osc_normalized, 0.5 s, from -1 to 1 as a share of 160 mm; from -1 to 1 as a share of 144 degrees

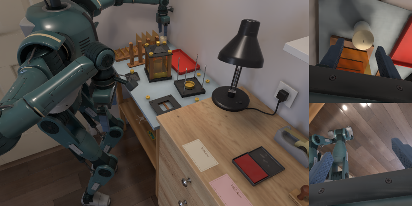R 269 -349 1075, 0 -1 -100, 0 -100 1, 110. L 418 644 887, 1 -2 -100, 51 -86 2, 59. Base. Camera 436 -875 1597, -4 75 -67, 100 5 0

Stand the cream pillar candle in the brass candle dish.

[0.000, 0.000, 0.000, 0.000, 0.000, 0.000, -1.00, 0.032, -0.007, -0.120, 0.000, 0.000, 0.000, -0.08, 0.000, 0.000, 0.000]
